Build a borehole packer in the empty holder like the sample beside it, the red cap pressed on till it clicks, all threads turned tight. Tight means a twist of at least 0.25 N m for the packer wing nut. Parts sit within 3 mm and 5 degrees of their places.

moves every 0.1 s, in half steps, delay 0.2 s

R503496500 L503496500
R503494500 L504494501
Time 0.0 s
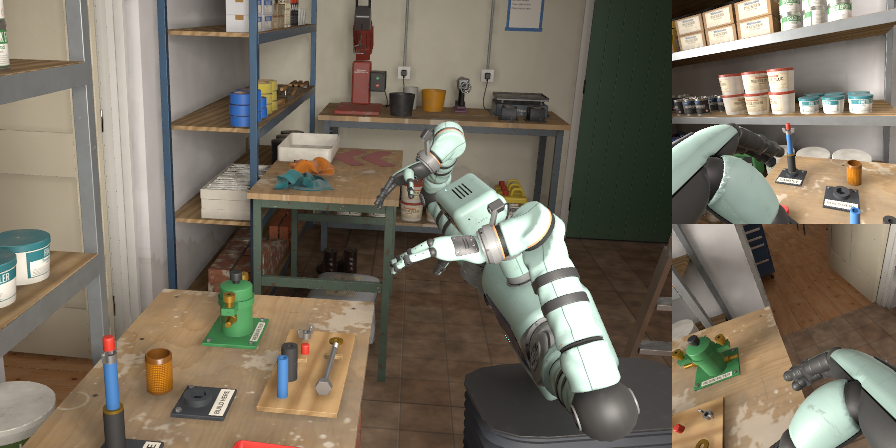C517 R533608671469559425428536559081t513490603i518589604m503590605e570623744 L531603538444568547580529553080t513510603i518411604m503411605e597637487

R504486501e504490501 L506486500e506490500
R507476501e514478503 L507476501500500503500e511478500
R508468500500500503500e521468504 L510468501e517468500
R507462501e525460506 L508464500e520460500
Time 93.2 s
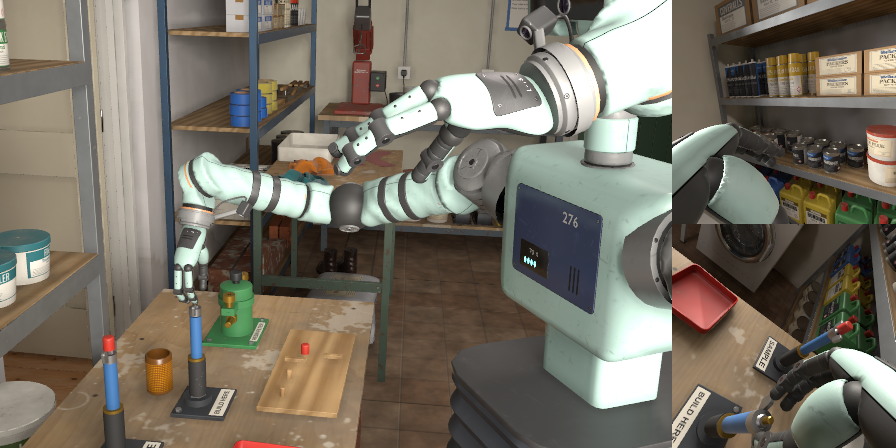C517 R436622553506597522475522406029t513519605i520560605m506560606e505591588 L503526382434568532564529571080t513510603i518411604m503411605e619522373

R506496503501390501500
R504500504501396501500
R504514504501436499500
R503528503503486500500
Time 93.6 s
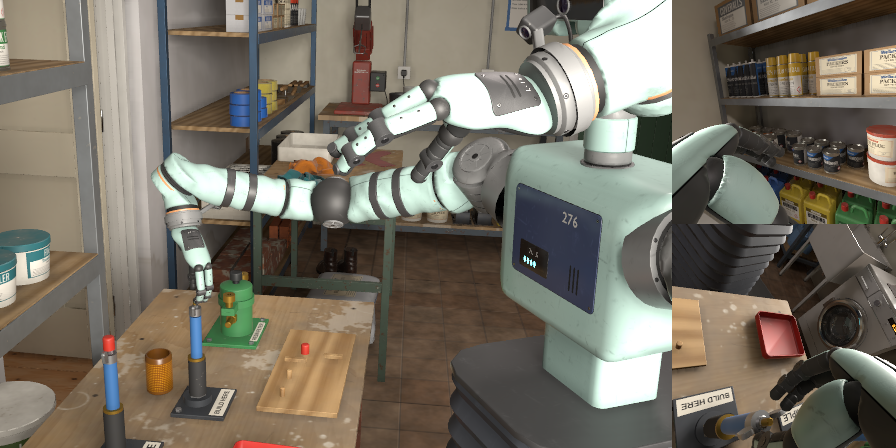C517 R436622554487597518553522418029t513519605i520560605m506560606e497586579 L503526382434568532564529571080t513510603i518411604m503411605e619522373

R501526499501544501500
R501516499500590500500
R500506500500610500500
R499500499501612501500
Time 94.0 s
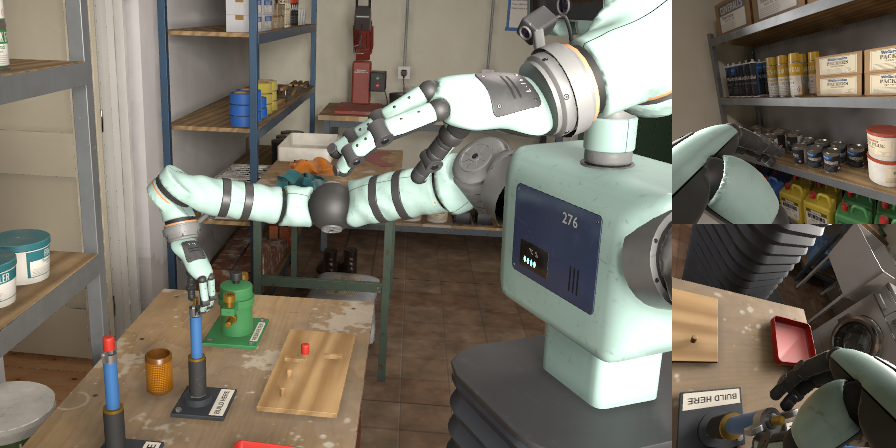C517 R436627553489597520549522416030t512518605i520560605m506560606e496588577 L503526381434568532564529571080t513510603i518411604m503411605e619522373

R499498499501612501500t502501500m500499499
R497496497499614501500
R496496499499614501500
R497498500499612501500
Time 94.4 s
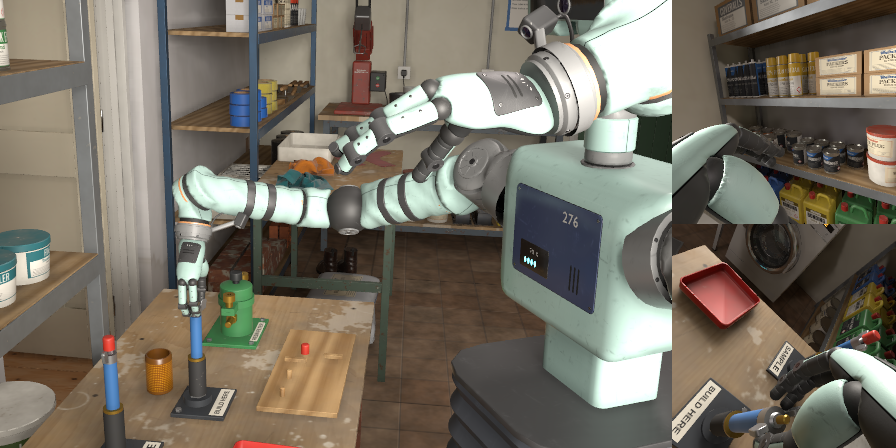C517 R436628553508597523470524408030t512518605i520560605m506561605e504592587 L503526382434568532564529571080t513510603i518411604m503411605e619522373

R497496503499612501500m499499500
R497496503500612503500e509494511
R499496501500612503500
R500496503499612501500t502501500m499498500
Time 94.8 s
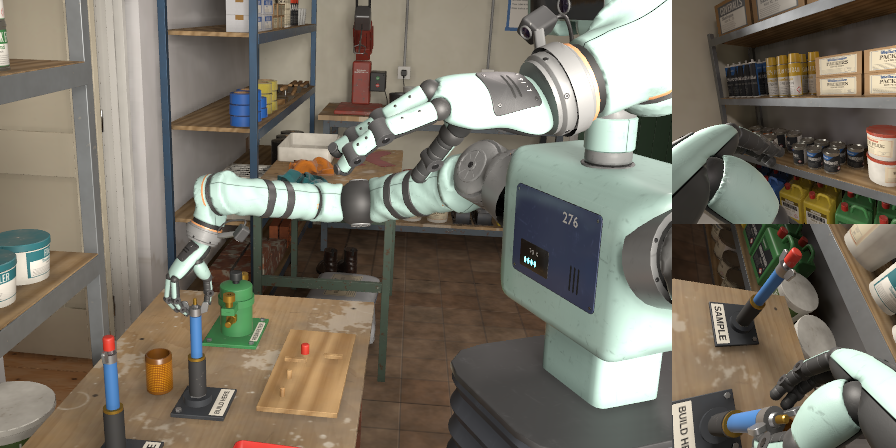C517 R435628553522597509410523462030t512518605i520560605m506561605e509590594 L503526382434568532564529571080t513510603i518411604m503411605e619522373

R500498506500612500500
R500496506500612500500
R501496504500612500500
R501496504501604501500t501502499m500498499
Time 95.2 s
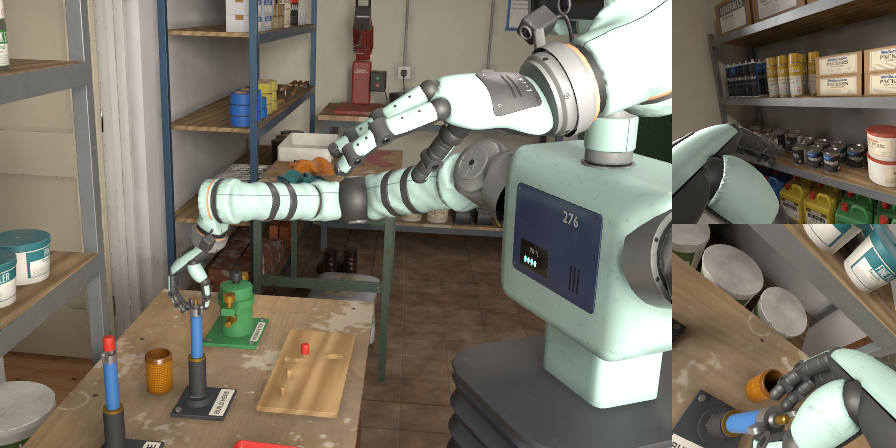C517 R435628553521597490413523543029t513518605i520560605m505560605e507588593 L503526382434568532564529571080t513510603i518411604m503411605e619521373

R501496504501566501500t500502499
Rm501499499
hold
Rt500501500
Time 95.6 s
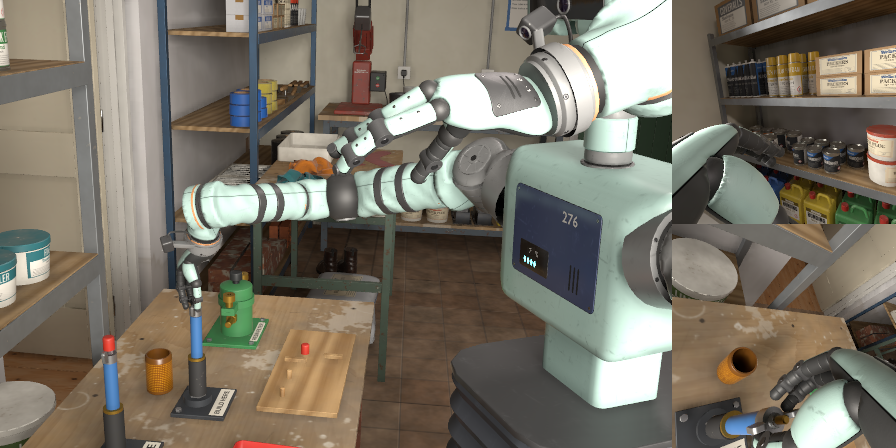C517 R434628553511597481452522585029t513519604i520560605m505560605e501585587 L503526381434568532564529571080t513510603i518411604m503411605e619521373

R503494500499494501500m500499500
R500488497499454501500e511510511
R500482494500412500500e523516523
R501476496500394500500t500499500m500501500
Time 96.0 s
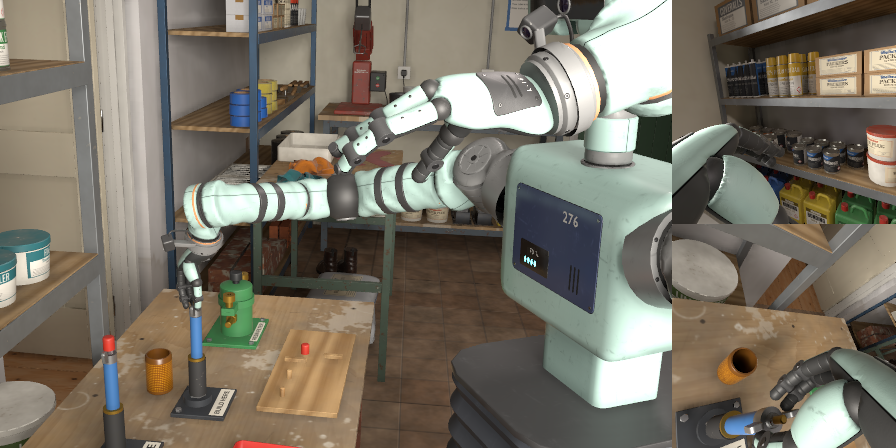C517 R434627553512597481447523582028t513519604i520560605m506559605e501585587 L503526382434568532564529571080t513510603i518411604m503411605e619521373

R501472496500390500500
R503478497500390500500
R506486497500390500500
R506494497500388500500e508516500
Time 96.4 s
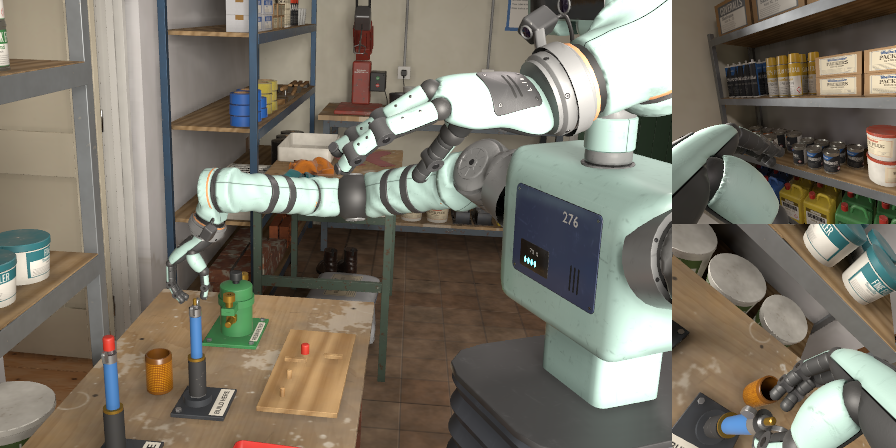C517 R434623552522597496404523519028t513519604i520560605m506560605e506587593 L504526382434568532564529571080t513510603i518411604m503411605e619522373

R507498499500388500500
R507498499500390500500
R506496500500390500500e479508473
R507496501500390500500
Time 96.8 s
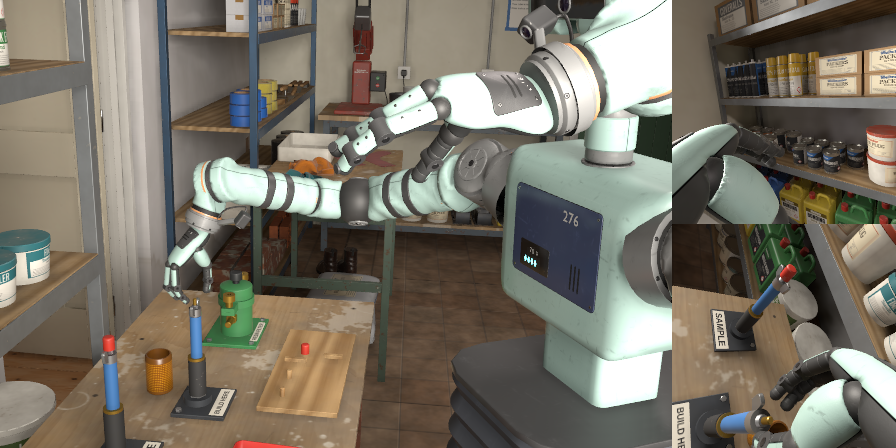C517 R435622553518597514422523441029t513519604i520560605m506560605e508589593 L503526382434568532564529571080t513510603i518411604m503411605e619521373

R507496501500390500500
R506496503500390500500
R506496503500390500500
R506496506501390501500
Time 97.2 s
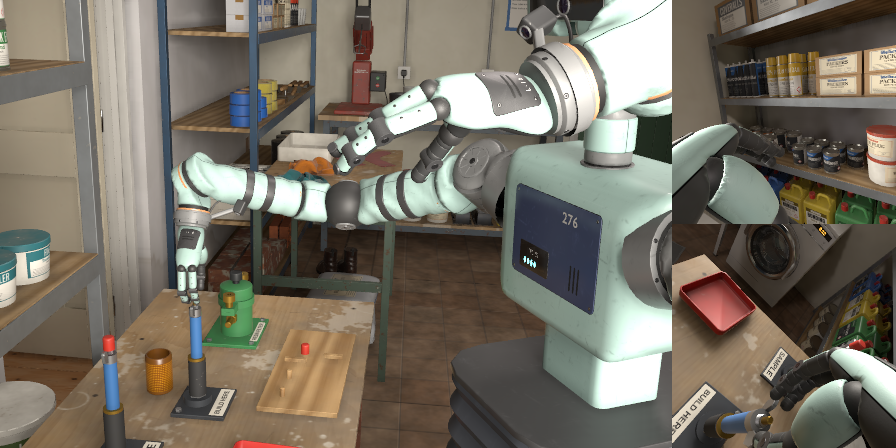C517 R436622553502598522492522403029t513519604i520560605m506560605e503589587 L503526382434568532564529571080t513510603i518411604m503411605e619522373

R504500504503398500500
R503514503503438500500
R503528500500486500500e497520480
R503526500500544500500e514532503
